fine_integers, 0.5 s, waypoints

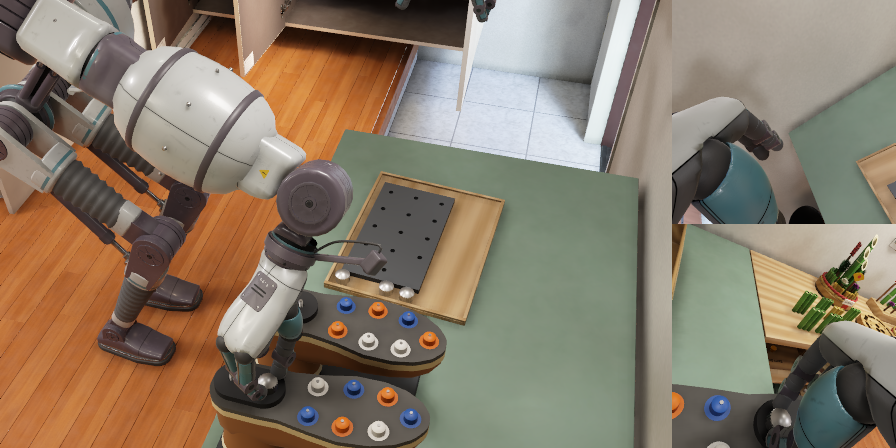R 671 -757 196, 1 0 -100, -52 -86 -1, 7, tips 22 37 153, 28 74 155, 9 55 79. L 761 -24 346, 0 0 -100, -100 0 0, 119, tips 22 14 152, 30 -130 154, 6 -130 154. Base. Camera 921 -1332 1052, -19 70 -69, 97 26 0
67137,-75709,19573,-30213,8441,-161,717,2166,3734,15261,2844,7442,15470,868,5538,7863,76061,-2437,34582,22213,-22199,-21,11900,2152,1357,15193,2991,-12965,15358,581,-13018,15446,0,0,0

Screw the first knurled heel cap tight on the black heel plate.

67110,-75757,19762,-30198,8562,-183,1013,2158,3489,15271,2816,7691,15507,869,5544,7858,76007,-2421,34595,22211,-22205,-24,11900,2152,1357,15193,2991,-12965,15358,581,-13018,15446,9,-14,0
